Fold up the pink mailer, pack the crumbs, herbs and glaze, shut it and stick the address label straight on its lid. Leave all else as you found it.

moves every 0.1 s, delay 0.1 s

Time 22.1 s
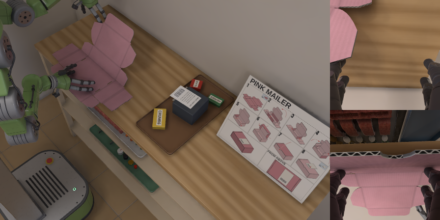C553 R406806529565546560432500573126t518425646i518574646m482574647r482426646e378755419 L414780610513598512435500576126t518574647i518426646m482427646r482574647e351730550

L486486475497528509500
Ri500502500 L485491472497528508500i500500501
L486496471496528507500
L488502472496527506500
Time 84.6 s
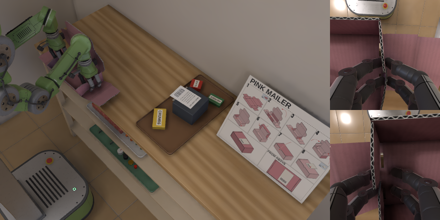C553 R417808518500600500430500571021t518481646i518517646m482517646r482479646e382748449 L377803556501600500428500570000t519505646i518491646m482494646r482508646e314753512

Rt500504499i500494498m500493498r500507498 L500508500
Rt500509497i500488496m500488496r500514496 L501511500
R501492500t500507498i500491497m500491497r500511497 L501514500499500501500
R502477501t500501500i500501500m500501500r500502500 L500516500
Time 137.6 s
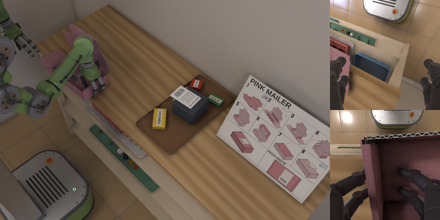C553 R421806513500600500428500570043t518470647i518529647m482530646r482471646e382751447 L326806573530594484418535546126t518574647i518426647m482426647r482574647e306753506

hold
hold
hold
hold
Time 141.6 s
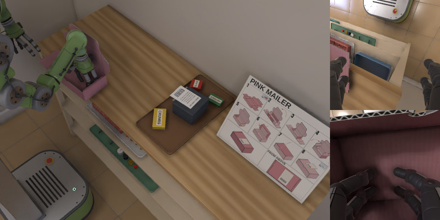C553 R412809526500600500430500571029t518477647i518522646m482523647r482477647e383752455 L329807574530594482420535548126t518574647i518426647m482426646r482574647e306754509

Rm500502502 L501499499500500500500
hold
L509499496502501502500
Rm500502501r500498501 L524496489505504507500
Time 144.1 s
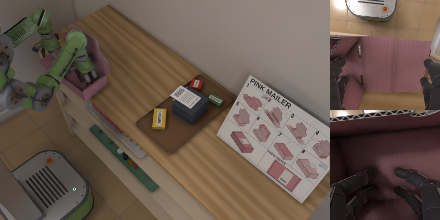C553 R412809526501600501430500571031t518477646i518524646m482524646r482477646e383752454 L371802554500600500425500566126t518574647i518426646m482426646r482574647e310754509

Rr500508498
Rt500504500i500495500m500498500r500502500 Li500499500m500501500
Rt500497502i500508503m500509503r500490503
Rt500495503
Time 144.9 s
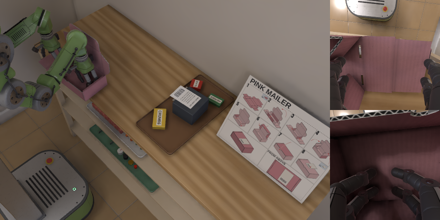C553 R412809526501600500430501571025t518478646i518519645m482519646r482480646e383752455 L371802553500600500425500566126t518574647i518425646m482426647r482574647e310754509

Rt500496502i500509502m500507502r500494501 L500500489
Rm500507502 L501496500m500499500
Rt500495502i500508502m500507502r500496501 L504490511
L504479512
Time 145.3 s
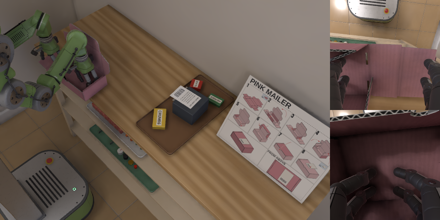C553 R412809526501600500430501571028t518478646i518523646m482522646r482476646e383752455 L371802549500600500425500566126t518574647i518426647m482426647r482574647e308754507

Rt500494502m500507502r500498502 L502468507
L494470512503500498500i500500499
Ri500506503 L485482526507500494500i500501500
Rr500499501 L481499532508500492500
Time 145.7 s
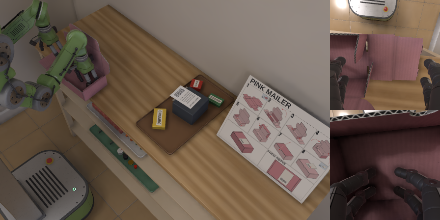C553 R412809526501600500430500572030t518478647i518524646m482523646r482475647e383752455 L372792553501600501425500566126t518574647i518425646m482426647r482574647e311751510

Ri500505502 L482516530508500493500
Rt500495501i500505502 L488527520506500496500
Ri500505502m500504501r500500501 L496534509
L502528495
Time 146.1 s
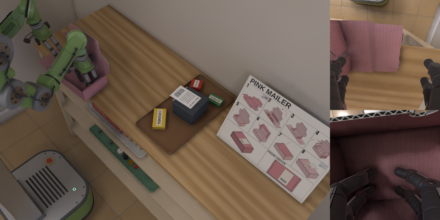C553 R412809526501600500430500572031t518477647i518524647m482525647r482475647e383752455 L364795566511599512425501566126t518574647i518426646m482426647r482574647e305755505

Ri500505502m500503501r500501500 L506514483
L510505479
Ri500504502m500502501r500501500 L514501481
L518501485
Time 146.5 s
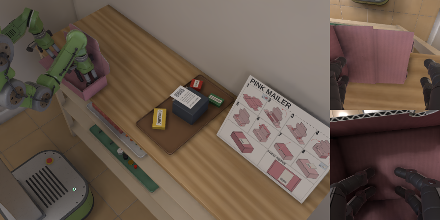C553 R412809526501600501430500572032t518476647i518524647m482525647r482475647e383752455 L366803561511599513425500566126t518574647i518426647m482426647r482574647e303756503

Rt500497500r500502500 L521501490i500499500
Rt500498500i500504501m500501500 L522500495m500500499
Rr500503500 L520500499m500499499
L516499502
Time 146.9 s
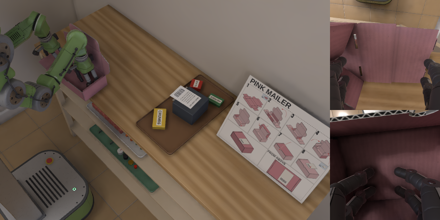C553 R412809526500600501430500572033t518474647i518524647m482525647r482475647e383752455 L374803557511599513425500566126t518574647i518426647m482427647r482574647e305756506

Rt500500501 L510500502
Rt500501500m500499500r500503499 L500496499
Ri500502501 L490490495m500498499
Rr500503500 L488478495m500498499
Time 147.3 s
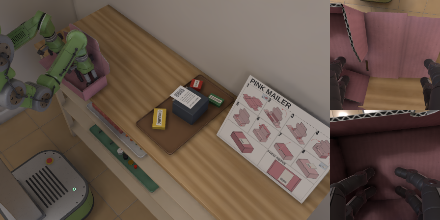C553 R412809526501600501430500572033t518475647i518524647m482525647r482476647e383752455 L378803557511599513425500566126t518574647i518426647m482427647r482574647e308756508

Rm500498500r500501500 L492464498
Rt500502500r500499501 L484467505498498498500
Ri500502502m500497501r500499500 L467482513496496496500
Rt500503500r500498500 L455497517494495495500m500501501
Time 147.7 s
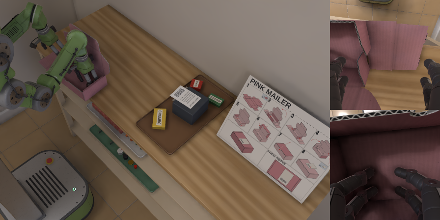C553 R412809526500600501430500571033t519475647i518524646m482525647r482478646e383752455 L373790557513598512424502566126t518574647i518426647m482425646r482574647e306754506

L451507517493494494500
Rt500504500i500502501m500497500r500499500 L450515514492494495500
Rm500497500 L452521510490494496500
L453524508489493496500
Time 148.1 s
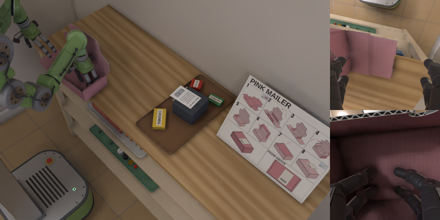C553 R412809526500600501430499571032t519475647i518523647m482524647r482477646e383752455 L352792563521598503420516558126t518574647i518426647m482426647r482574647e301754498

Rt500504499 L453525508489493497500
L455524507490494497500
Rm500496499 L459522506491495497500
Ri500502501 L472515504493496498500
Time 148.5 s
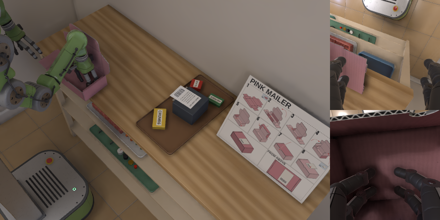C553 R412809526500600501430499571029t519478646i518523647m482524647r482477646e383752455 L332802566529595490417531547126t518574647i518426647m482426647r482574647e305754497

Rr500501500 L488506502
hold
Rt499500500 L501500499
Rt500499500i500502502r500501501
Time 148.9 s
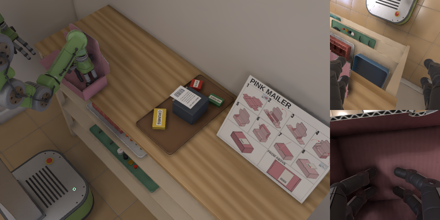C553 R412809526500600501430500571028t519479646i518523646m482521646r482477646e383752455 L324806567532594485416535541126t518574647i518426647m482426647r482574647e306754500

Rm500500501 L501510500
Rt500498501 L501526502
Rm500502500 L502534501
L503533500
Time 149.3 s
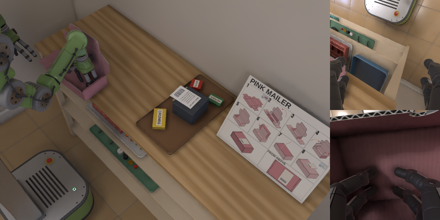C553 R412809526500600501430499571029t518478646i518523646m482521647r482477646e383752455 L324812567531594484416535542126t518574647i518426647m482426647r482574647e306755500

Rt500499500 L508526495
L515516489
Rt500498500 L515500489
L509483493
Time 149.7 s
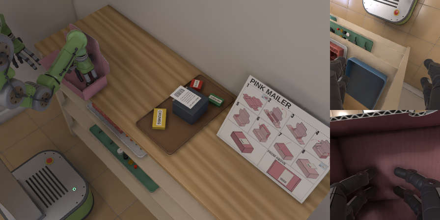C553 R412809526500600501430500571029t518478646i518523647m482523646r482477647e383752455 L328823565531594484416535542126t518574647i518426647m482426647r482574647e306756499

Rt500499500 L507471494
L509467492
L515466491500502500500
L522466492499505500500m500496498
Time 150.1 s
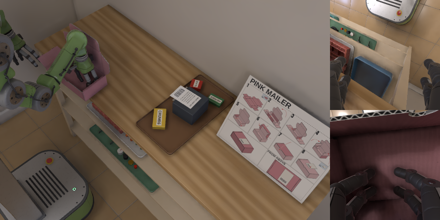C553 R412809526500600501430500571031t518476646i518523646m482523646r482477647e383752455 L332813563531594485416535541126t518574647i518426647m482429648r482574647e305755495

Rt500501500 L519475495499505501500m500495498
L510488498500503500500m500495498
Lm500496498
hold
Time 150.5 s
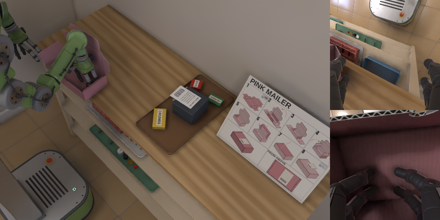C553 R412809526500600501430500571030t518477646i518523647m482523646r482477647e383752455 L338802560530594483418534546126t518574647i518426647m482427647r482574647e304754496

Li500501500r500499500
L512493501500503500500t500498501i500504501m500503501r500496501
L529483502500506500500t500491503i500513504m500513504r500487504
L541478504500509500500t500487504i500519505m500520506r500481505
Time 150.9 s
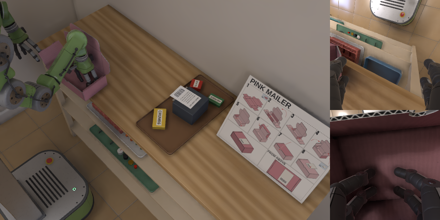C553 R412809526500600501430500571030t518477646i518523647m482523646r482477647e383752455 L340801561530594483419534548126t518574647i518427647m482427647r482573647e304754497

Ri500501502 L546480504500511500500t500483504i500524505m500524505r500475505
L536486504500508500500t500487502i500520502m500519502r500480502
L517494502t500491500i500513500m500513500r500486500
L504499500t500495499i500507499m500507499r500493499
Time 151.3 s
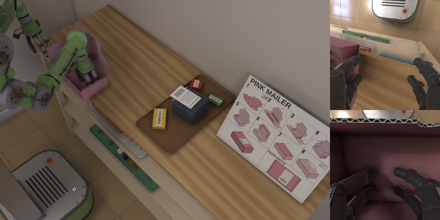C553 R412809526500600501430500572029t518477646i518522647m482523646r482477647e383752455 L356793562527594479426534558087t518556652i518453653m482453653r482548653e307753508

R499508495499500500500 Lt500517495i500468492m500468492r500526494
Li500461491m500461490
Lt500513497i500462488m500462488
Ri500503501 Lt500504499i500476490m500491497
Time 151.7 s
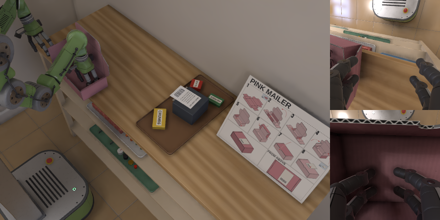C553 R412809526500600501430499572029t518477646i518522647m482523646r482477647e383752455 L357793562527594479427534559113t518565648i518437649m482435648r482561649e307753509

Li500486493m500505502
Li500493497m500509504
Ri500503502 Li500499499m500506502
Rt500499500 Li500503501m500503501
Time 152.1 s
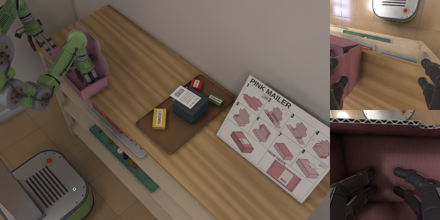C553 R412809526500600501430500572029t518478646i518523646m482523646r482478646e383752455 L358793563527594479426534558126t518569647i518416640m482427646r482570647e307753509

L498500501i500506502
L489503513i500507503
Rr500499500 L479507525500501500500i500507504
L476509531500504500500i500507504
